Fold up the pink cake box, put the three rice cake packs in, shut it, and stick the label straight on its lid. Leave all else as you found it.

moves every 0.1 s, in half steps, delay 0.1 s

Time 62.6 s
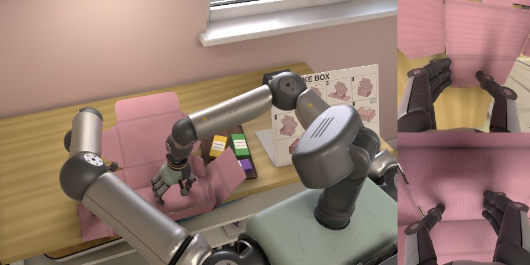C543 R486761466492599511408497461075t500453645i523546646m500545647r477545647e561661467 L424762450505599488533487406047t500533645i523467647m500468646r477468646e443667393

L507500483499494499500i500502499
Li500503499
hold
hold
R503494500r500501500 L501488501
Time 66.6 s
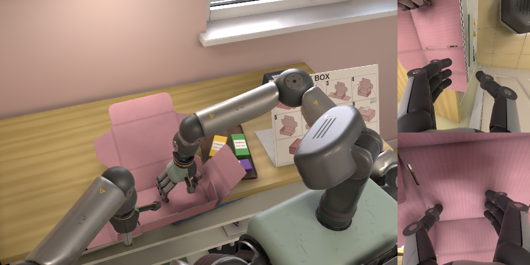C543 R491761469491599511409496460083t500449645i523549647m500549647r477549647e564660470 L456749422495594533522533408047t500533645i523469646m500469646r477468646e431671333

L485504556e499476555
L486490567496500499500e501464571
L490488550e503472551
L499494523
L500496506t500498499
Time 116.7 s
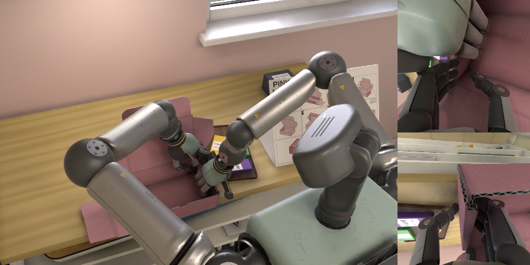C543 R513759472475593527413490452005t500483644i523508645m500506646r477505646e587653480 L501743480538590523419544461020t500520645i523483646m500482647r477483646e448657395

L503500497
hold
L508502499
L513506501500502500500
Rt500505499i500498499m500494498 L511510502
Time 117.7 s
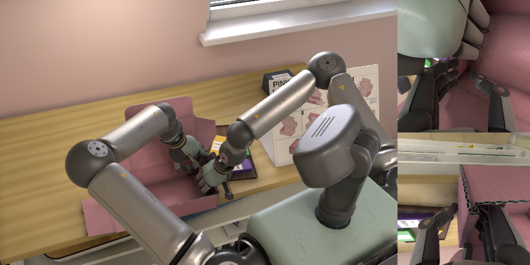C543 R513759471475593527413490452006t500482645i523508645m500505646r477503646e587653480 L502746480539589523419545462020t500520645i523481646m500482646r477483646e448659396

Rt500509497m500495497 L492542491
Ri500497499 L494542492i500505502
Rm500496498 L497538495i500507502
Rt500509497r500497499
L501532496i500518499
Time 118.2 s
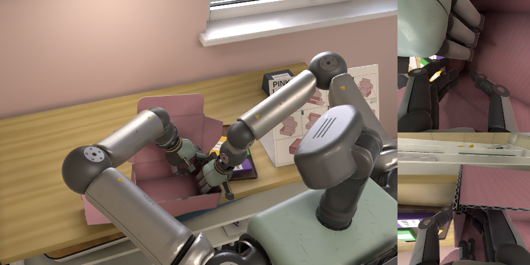C543 R514759471475593527413490452006t500480646i523508645m500504646r477501645e587653480 L501749479542588522420547463020t500520645i523463649m500482646r477483646e446661395

Rm500498499 Li500523499
Rt500511496 Li500528497
Li500532496
Li500535495
Li500538493
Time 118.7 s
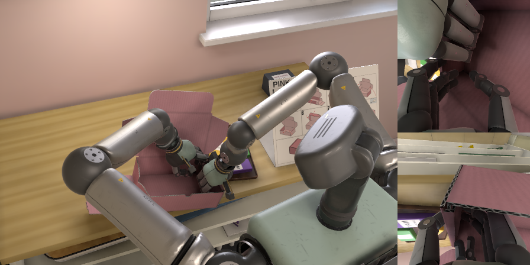C543 R514759471475593527413490453007t500479646i523507645m500503645r477499644e587653481 L501749479542588523420548463020t500520645i523459650m500482646r477483646e446662395

L500520497i500540492
L501512499i500542490
Rt500512495m500499500 L504502498i500542489
Rt500512496i500498499m500499500r500498499 L510494498i500541485
Rt500510497m500497499r500494498 L517480505i500511496e519474512
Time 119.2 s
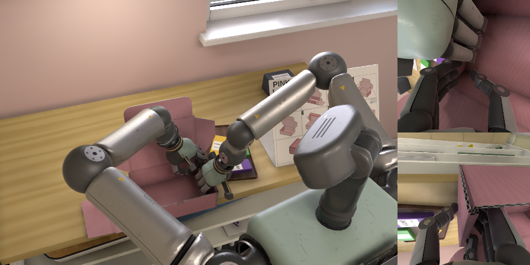C543 R513759472474593527413490452006t500482645i523508646m500505646r477502646e587653480 L501749479540589522420546461020t500520645i523496643m500482646r477483646e447661395

Rr500494497 L516468503i500489504
Ri500496499 L510478498i500480508
L504490498i500482506
Li500489503
hold
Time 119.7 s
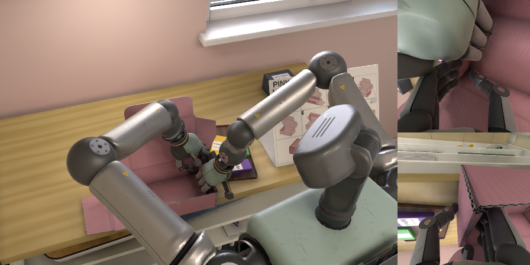C543 R513758471475593527413490452006t500482645i523509646m500505646r477502646e587653480 L504744480538590522419544462020t500520645i523486646m500482646r477483646e449657396

hold
L496492496500502500500
L487482497500506500500i500499500
L473474495501508499500
L461468492500510500500
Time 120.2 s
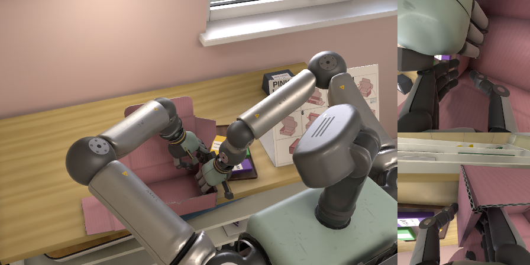C543 R513759471475593527413490452006t500482645i523509646m500505646r477502646e587653480 L501741480539590521418544464020t500520645i523483646m500482646r477483646e449656395

L451474483495510506500
L445488475488508513500
L440504463476508530500
L430514452463510548500
L436516449461508551500
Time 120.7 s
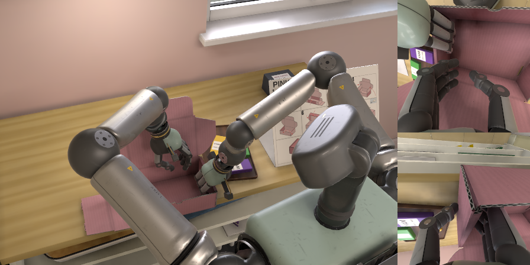C543 R513759471475593527413490452006t500482645i523509646m500505646r477502646e587653480 L485739472525597506409526467020t500520645i523482646m500482646r477483646e452649394

Rm500497499r500493496 L444518448467506543500e566482553
L460528451479504530500
L474540453
L484548454
L496552456
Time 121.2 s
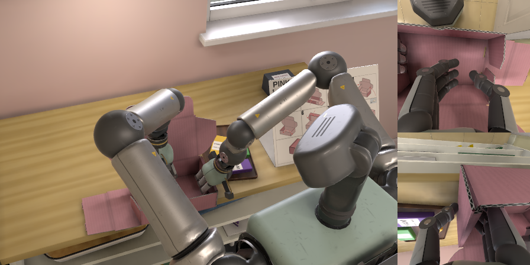C543 R513759472475593527413490452006t500482645i523509646m500505646r477502645e587653480 L473747459498599485405494469020t500520645i523482646m500482646r477483646e463644402

L502544462499500501500
L508530467
L510516471e478518491
R503500497 L510506474e478518489
R500500494500498500500 L507502477500498500500e484514491
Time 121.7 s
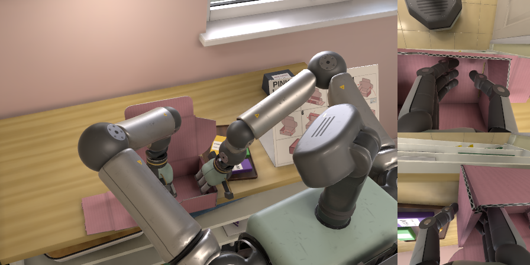C543 R513759472475593527413490452006t500482645i523509646m500505646r477502645e587653480 L473756450498599485405493469020t500520645i523482646m500482646r477483646e456649399

R499498492500496500500 L506500478500496500500
R499498492500494500500 L504498480500494500500
R501498490500492500500 L503498481500492500500
R499498492500494500500 L503498484500494500500
R500498494500496500500 L504498490500496500500
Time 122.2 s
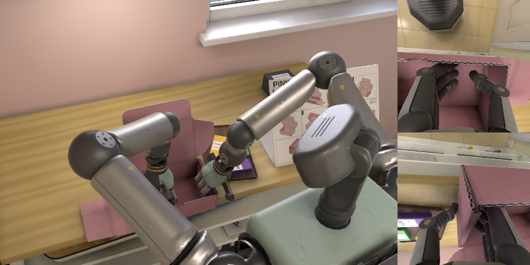C543 R512759470474593526415490448006t500482645i523509646m500506646r477502645e587653480 L474756445499599485407493465020t500520645i523482646m500482646r477483646e452651395

R501498496i500497498m500498499 L502498494
hold
hold
Rt500509497 Lr500499500
R501498499500502500500t500504499i500498500m500499500r500496499 L500490503t500503500i500496500m500496500r500496500
R501496499499506499500t500499500i500500501m500500501r500500501 L498482509t500507500i500493500m500492500r500492500
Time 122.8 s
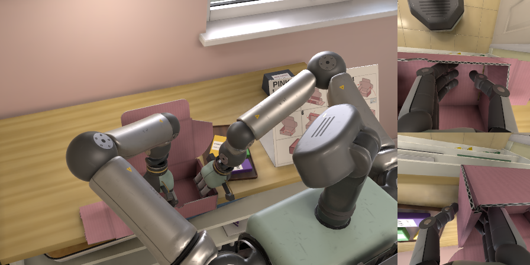C543 R512759469473593525416490447006t500482645i523509646m500506646r477502645e587653480 L475756444499599485407494463020t500520645i523482646m500482646r477482646e451651394

R504494498496512499500i500501500m500501500r500501500 L497474513t500510500i500490500m500490500r500490500
R504492498494514498500 L495464514t500509500i500491500m500491500r500491500
R504490498494514498500t500499500i500502500m500501500r500501499 L492454512
R504486498494512498500t500499500i500503500m500502500r500501499 L489446509
R504482498496508499500t500495499i500506500m500506500r500506499 L486446507i500499500e515472495
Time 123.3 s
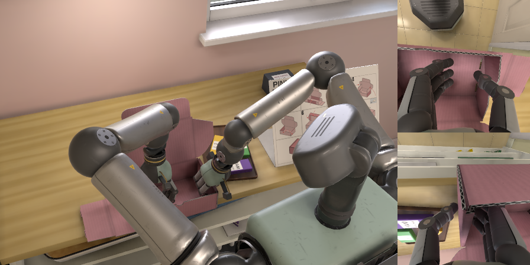C543 R513757469478594524411490456009t500480646i523510646m500507647r477504646e586653480 L473748447499599485407493463040t500530645i523471646m500472647r477472646e453647393

R503478497494504500500t500491499i500510500m500513500r500513500 L480450504e512474489
R503464497493500502500t500489499i500513500m500517500r500519500 L474460499510500498500e489486467
R504448498490498505500t500489500i500513501m500517500r500519501 L466472494521500492500e462498437
R503438497489498506500t500490500i500512501m500514500r500516501 L455476487532500488500
R502436494489498506500t500494500i500508500 L451480483540500488500
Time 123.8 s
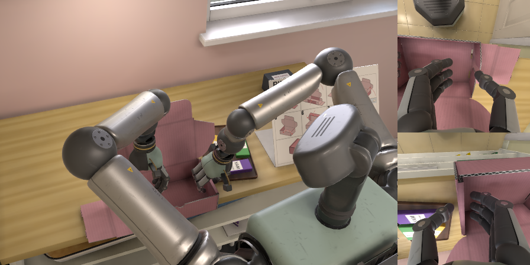C543 R513749469477596519410486459035t500470645i523523646m500522647r477521646e591649480 L466737448502600492407499463043t500531645i523470646m500470647r477470646e451642384

R502444494492498503500t500497500i500505500e534478498 L459486485536500489500
R501456496493498502500t500501500 L474490490526500491500
R503474500 L487494497
R504490501499500501500t500502500 L499496499504500498500
R504498501499500501500 L504498501
